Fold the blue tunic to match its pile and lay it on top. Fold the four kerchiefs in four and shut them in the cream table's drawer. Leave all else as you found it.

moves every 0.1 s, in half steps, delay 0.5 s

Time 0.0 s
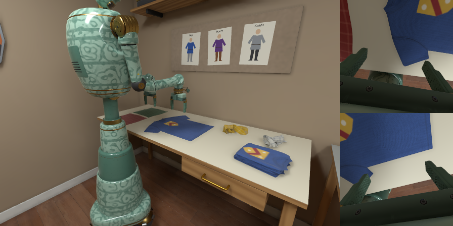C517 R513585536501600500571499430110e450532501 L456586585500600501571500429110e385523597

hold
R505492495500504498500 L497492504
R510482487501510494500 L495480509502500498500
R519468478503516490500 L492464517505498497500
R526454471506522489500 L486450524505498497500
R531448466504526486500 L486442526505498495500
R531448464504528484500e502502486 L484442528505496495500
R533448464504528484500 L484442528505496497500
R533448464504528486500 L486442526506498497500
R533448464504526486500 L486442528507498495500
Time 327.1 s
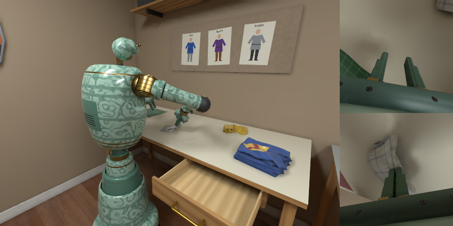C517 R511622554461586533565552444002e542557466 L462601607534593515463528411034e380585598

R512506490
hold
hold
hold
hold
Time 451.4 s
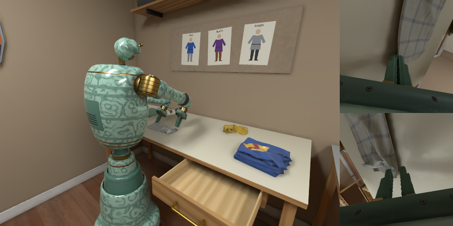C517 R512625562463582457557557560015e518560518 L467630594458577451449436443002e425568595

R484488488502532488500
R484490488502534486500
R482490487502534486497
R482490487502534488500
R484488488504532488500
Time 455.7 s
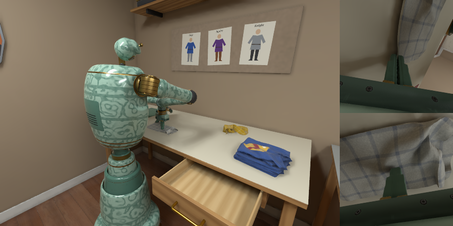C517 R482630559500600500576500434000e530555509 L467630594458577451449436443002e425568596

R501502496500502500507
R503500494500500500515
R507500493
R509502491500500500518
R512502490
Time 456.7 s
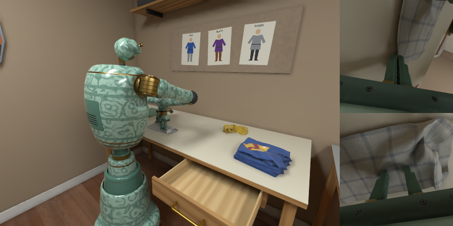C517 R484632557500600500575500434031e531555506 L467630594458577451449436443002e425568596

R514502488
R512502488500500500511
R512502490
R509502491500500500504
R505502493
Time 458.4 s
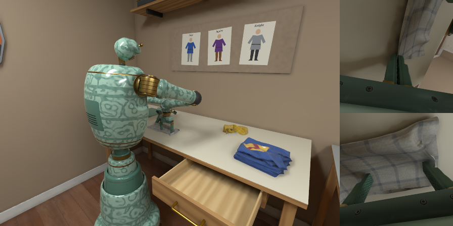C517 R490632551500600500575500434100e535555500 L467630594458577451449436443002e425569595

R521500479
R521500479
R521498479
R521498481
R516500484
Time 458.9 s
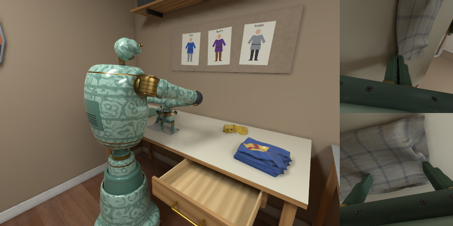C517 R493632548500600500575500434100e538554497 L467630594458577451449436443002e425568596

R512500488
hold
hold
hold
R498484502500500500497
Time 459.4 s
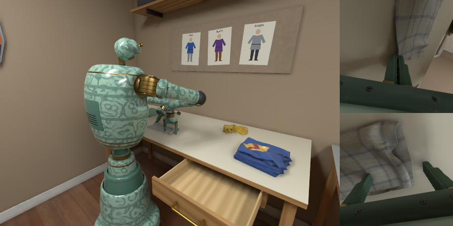C517 R499632543500600500575500434100e541553490 L467630594458577451449436443002e425568596

R497466506500500500494
R492452513
R485442520500500500496
R474444527
R465452533500500500496
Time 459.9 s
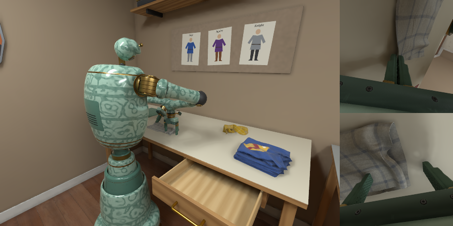C517 R499630543500600500575500434097e541552489 L467630594458577451449436443002e425568596

R460456541
R458458543500500500496
R458458541
R458460539
R465468531
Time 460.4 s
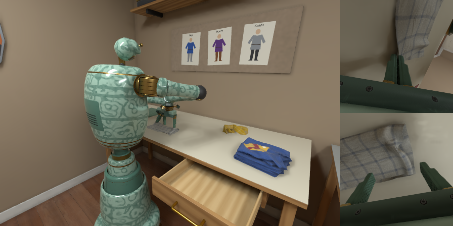C517 R495618548500600500575500434086e541545494 L467630594458577451449436443002e425568596

R475476523
R486488512
R495496503500500500497
hold
hold
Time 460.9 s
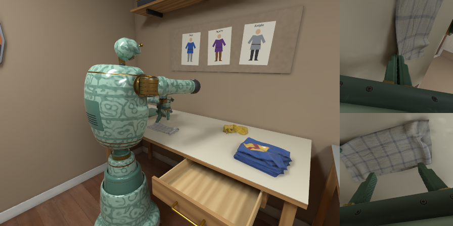C517 R483606560500600500575500434082e533536510 L467630594458577451449436443002e425568596

hold
hold
L500500500500500500510
L500500500500500500506
hold
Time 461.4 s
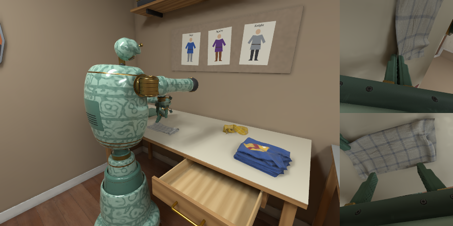C517 R481605561500600500575500434079e532535512 L467630594458577451449436443002e425568596

hold
hold
hold
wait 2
L498498500500500500506
hold
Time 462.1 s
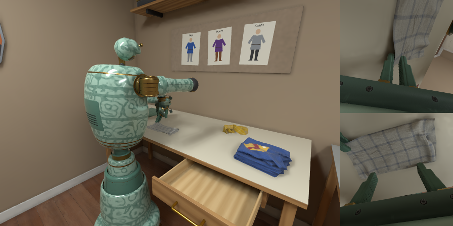C517 R481605561500600500575500434079e532535512 L467630594458577451449436443007e425568595

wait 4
R500504502500498500503 L509494509502500498500
R499512506502496500504 L518484519506500497505
R499522508 L521472525513500492500
R499528508500498500500 L516462527518500484504
R497526510 L509458525519500480500
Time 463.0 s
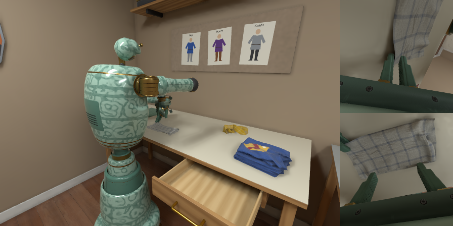C517 R482605561500600500575500434079e532535512 L467630594458577451449436443012e425568596

R497522508 L501462520515500478503
R497518504 L492474517508502475500
R500516502 L484486516502504472503
R500514502 L480490515502504470500
R500512502 L480490515502504470500e434530509
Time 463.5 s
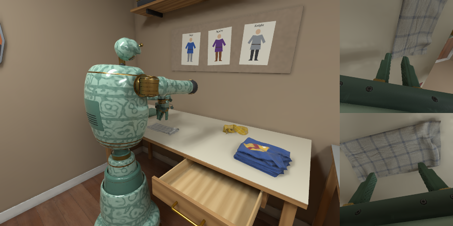C517 R481610564500600500576500435083e530540513 L471622600467586462443449436021e421565601

R500510502 L482488516500506472500e439530502
R500512502 L482488516500506472506
R500512502 L482488516500504470500
R498512502 L482488516500504470500
R498512500 L482488516500504470500
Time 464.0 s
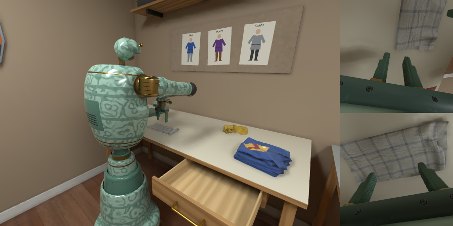C517 R481615565500600500576500435083e529543514 L468617605490594467430470435027e403570607

R500512500 L482488516502504472505
R502512502 L482488516502504472500
R500512502 L480486515500504470504
R498516502 L478490513498502471500
R500522502 L476494511496498473505
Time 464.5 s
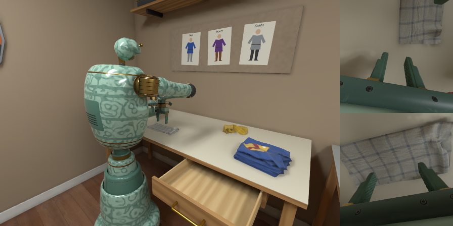C517 R481618565500600500576500435083e529545514 L463614609513594467422489439033e389576607

R500528500 L475498507491490477500
R500532498 L473502502489486480503e452524467
R500530498 L476504501490486484500
R500520500 L482502501491490489500
R498510500
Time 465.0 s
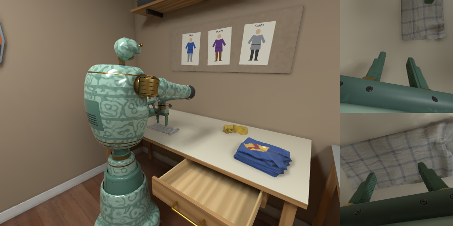C517 R481623566500600500576500435083e527549514 L457611613540585466421513440047e372582602

L498502500498498498500
hold
hold
hold
R500502500
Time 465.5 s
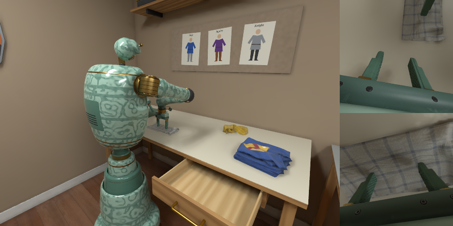C517 R481630566500600500576500435083e526553514 L452612614553577464429517432050e363586596

R500506500
R500508498
R500508498
R500506500
R498506500
R498506500
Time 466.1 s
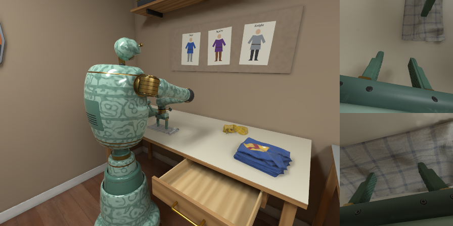C517 R481630566500600500576500435083e526553514 L452612614554576464430518431050e363587595

R500508498
R500508498
R500508498500500500492
hold
R500506498
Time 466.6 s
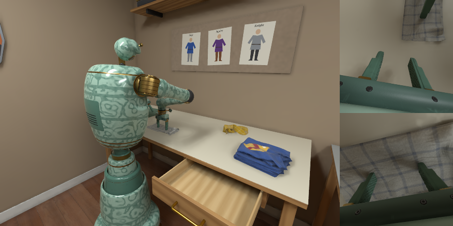C517 R481632566500600500576500435083e525555514 L452612614554576464430518431050e363587595

L500498500
R500506498500500500490
R500506498500500500490
R500508498500500500490
R500508498500500500490
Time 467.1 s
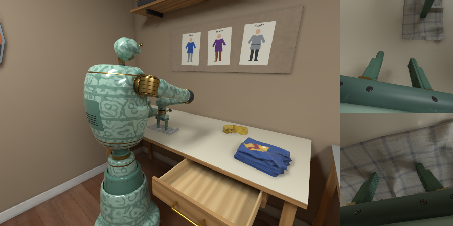C517 R481632566500600501576500435075e526555513 L452612614554576464430518431050e363587595

R500506498
hold
R500506498500500500492
hold
hold
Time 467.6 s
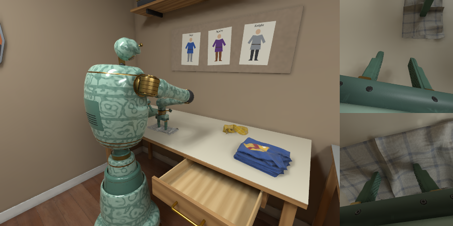C517 R481632566500600501576500435056e526555513 L452612614554576464430518431050e363587595

R500508498
R500508498498500502490
R500506498498500502490
R500506498500500500491
hold
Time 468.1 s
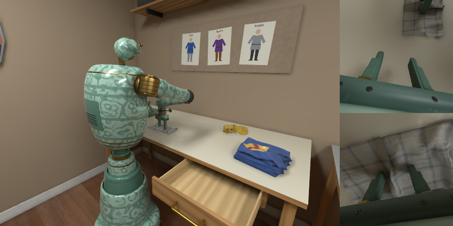C517 R481632566500600501576500435048e526555513 L452612614554576464430518431050e363587595

hold
hold
R498508498500500500490
R498508498500500500490
R500506498500500500492
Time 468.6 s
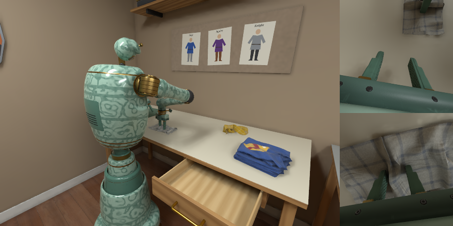C517 R481632566500600500576500435030e526555513 L452612614554576464430518431050e363587595

hold
R500506498500500500494
R500508498500500500494
hold
R498506500
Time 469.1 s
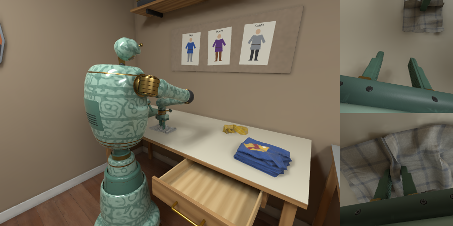C517 R481632566500600501576500435013e526555513 L452612614554576464430518431050e363587595

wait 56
R500506498500500502508
hold
hold
hold
R500506498498500500514
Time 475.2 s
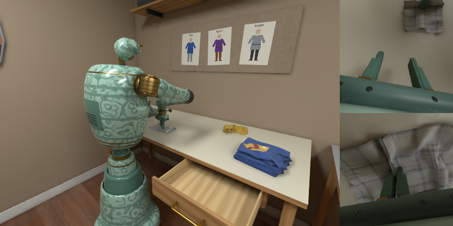C517 R481632566500600501576500435005e526555513 L452612614554576464430518431050e363587595

hold
R500506498500500500500
hold
R500508498500500500518
hold
R500506498
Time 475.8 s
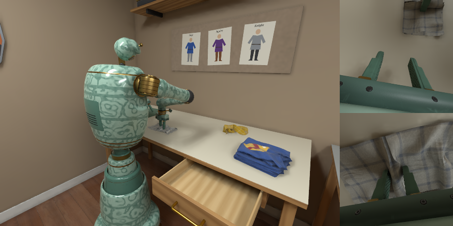C517 R481632566500600500576500435027e526555513 L452612614554576464430518431050e363587595

hold
hold
hold
hold
hold
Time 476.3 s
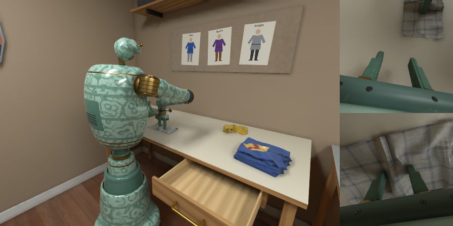C517 R481632566500600500576500435044e526555513 L452612614554576464430518431050e363587595

hold
hold
hold
hold
hold
hold
R500508498
hold
R500506498
hold
hold
hold
hold
hold
hold
hold
hold
hold
hold
hold
hold
hold
hold
hold
R500508498
hold
R500506498
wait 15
R500506498500500500517
hold
hold
hold
R500508498500500500514
R500506498
hold
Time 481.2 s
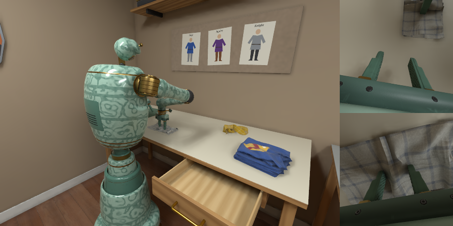C517 R481632566500600500576500435059e526555513 L452612614554576464430518431050e363587595

hold
R500506498500500500510
hold
hold
hold
R500506498500500500504
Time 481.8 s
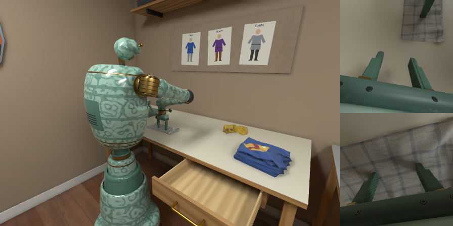C517 R481632566500600501576500435075e526555513 L452612614554576464430518431050e363587595

hold
hold
hold
hold
hold
R500492498498502502500
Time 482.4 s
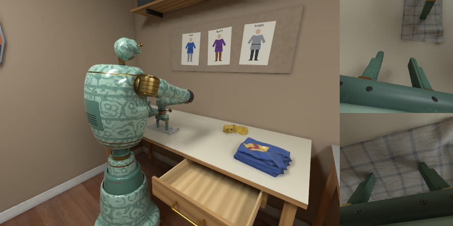C517 R481632566500600501576500435087e526555513 L452612614554576464430518431050e363587595

R500480498
R500482498500502500497
hold
hold
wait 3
R498498500500500500477
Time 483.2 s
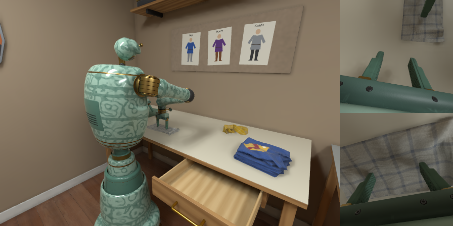C517 R481630566500600500575500434085e526553514 L452612614554576464430518431050e363587595

hold
hold
hold
R500500500500500500474
hold
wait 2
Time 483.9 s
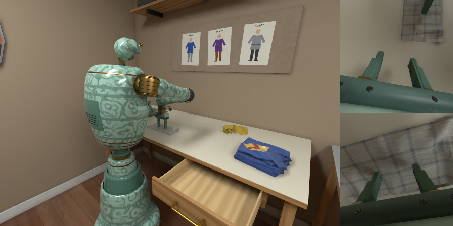C517 R481629566500600500575500434062e526553514 L452612614554576464430518431050e363587595

hold
hold
R500504500500498500500
R500506500
hold
R498502500
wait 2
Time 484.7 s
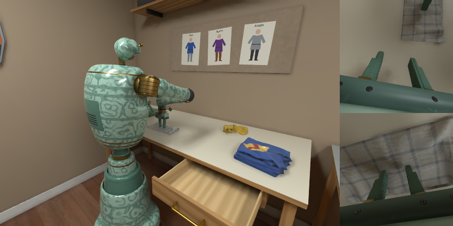C517 R481630566500600500576500435036e526553514 L452612614554576464430518431050e363587595

hold
R500502498
R500504498
R500504500
R500506500
R500506500
R500504498
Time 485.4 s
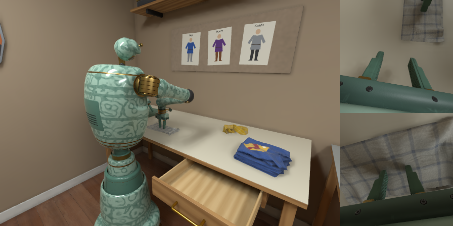C517 R481631566500600500576500435036e526554514 L452612614554576464430518431050e363587595

R498504498
R500506500500500500493
hold
hold
hold
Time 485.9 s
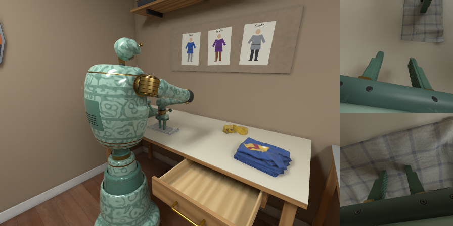C517 R481632566500600500576500435036e525555514 L452612614554576464430518431050e363587595

R500506498500500500494
hold
R500504498498500500493
hold
R500506498500500500493
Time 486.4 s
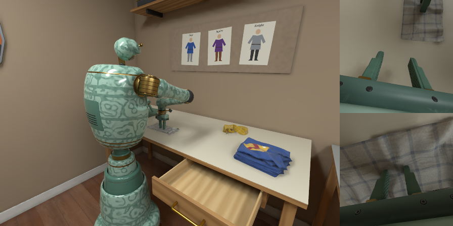C517 R481632566500600500576500435029e525555514 L452612614554576464430518431050e363587595

hold
R500504498500500500495
R500504498498500500495
hold
R500506498
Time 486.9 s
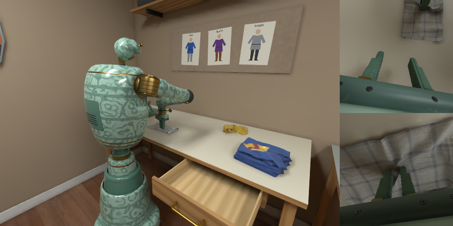C517 R481632566500600500576500435011e525555514 L452612614554576464430518431050e363587595

hold
hold
R500504498
hold
R500506498
hold
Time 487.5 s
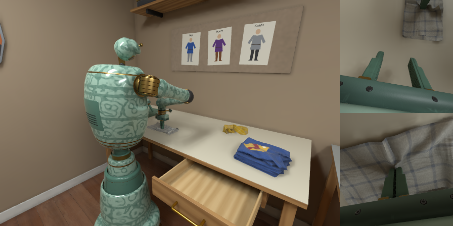C517 R481632566500600500576500435002e525555514 L452612614554576464430518431050e363587595

hold
R500504498
hold
hold
R500506498
hold
hold
hold
R500504498
hold
hold
R500506498
hold
hold
hold
R500504498
hold
hold
R500506498
hold
hold
hold
R500504498
hold
R500506498
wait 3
R500504498
hold
hold
R500506498
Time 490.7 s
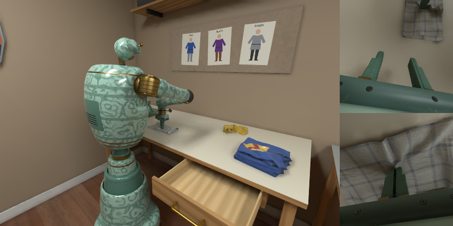C517 R481632566500600500576500435002e525555514 L452612614554576464430518431050e363587595

hold
hold
hold
R500504498
hold
R500506498
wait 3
R500504498
hold
hold
R500506498
hold
hold
R500498498
R500488498
R500476500
R498466500
R500462498502502500500
R500462498
R500462500
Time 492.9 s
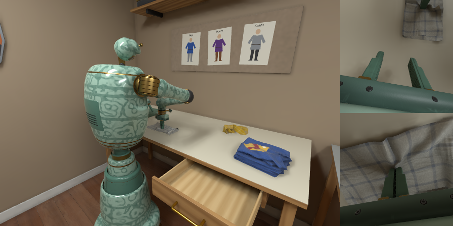C517 R481632566500600499576500435002e526554514 L452612614554576464430518431050e363587595

R500464500
R500472500
R500480498
R500488500
R500496500500500498500
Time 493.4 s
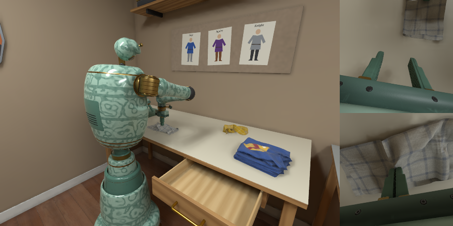C517 R481623566500600500576501435002e528547514 L452612614554576464430518431050e363587595

hold
hold
R498506500
R498512500
R500518498
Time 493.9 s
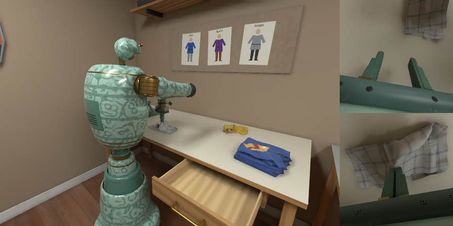C517 R481617566500600500576500434002e529544514 L452612614554576464430518431050e363587595

R500522498
R500524498
R498524500500500502500
R498524500
R498524498
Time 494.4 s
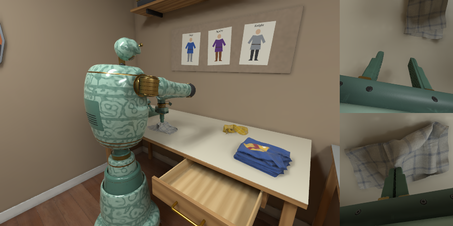C517 R481619566501600500576500435002e528546514 L452612614554576464430518431050e363587595

R500524498
R500524500
R498520500
R498514500
hold
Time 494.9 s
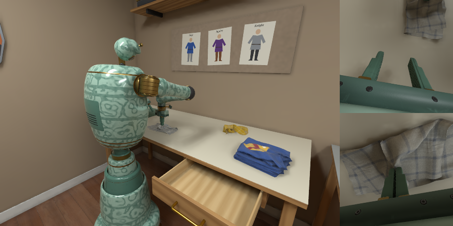C517 R481625566500600500576500435002e527549514 L452612614554576464430518431050e363587595

hold
hold
R500500498
R500502498
R500504500
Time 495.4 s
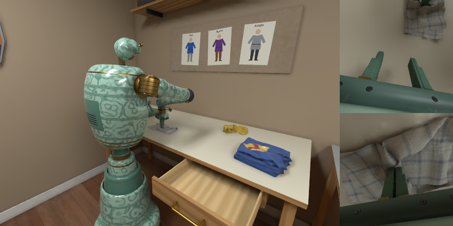C517 R481631566500600500576500434002e526553514 L452612614554576464430518431050e363587595

hold
R498502500
hold
R500498498500500500505
R500496498
R500496500500500500511
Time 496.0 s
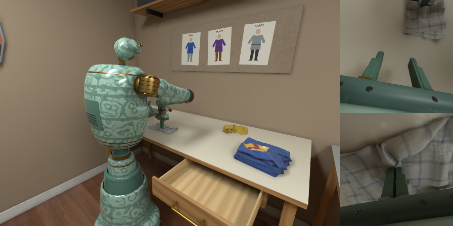C517 R481632566500600500576500435002e526554514 L452612614554576464430518431050e363587595

R500500500
R500502500
R498504498
R498504498500500500514
hold
